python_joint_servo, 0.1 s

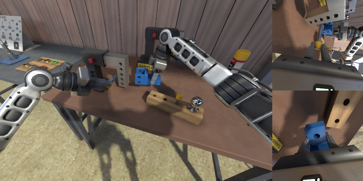R joints 72 20 -51 62 67 -99 -46, 587 -142 96, 7 22 -97, -98 21 -2, 51. L joints 36 35 -27 112 73 -65 -135, 492 72 141, 41 -77 -50, -18 -60 78, 22. Torso joints 336. Base. Camera 125 -9 418, 76 -8 -65, -11 -99 0
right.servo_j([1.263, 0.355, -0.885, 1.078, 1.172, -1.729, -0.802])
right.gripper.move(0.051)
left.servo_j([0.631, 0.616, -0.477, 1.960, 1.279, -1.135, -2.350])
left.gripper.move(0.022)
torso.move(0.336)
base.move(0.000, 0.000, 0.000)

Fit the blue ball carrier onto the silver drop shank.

right.servo_j([1.267, 0.301, -0.890, 1.064, 1.149, -1.726, -0.687])
right.gripper.move(0.041)
left.servo_j([0.589, 0.599, -0.494, 1.919, 1.281, -1.058, -2.501])
left.gripper.move(0.013)
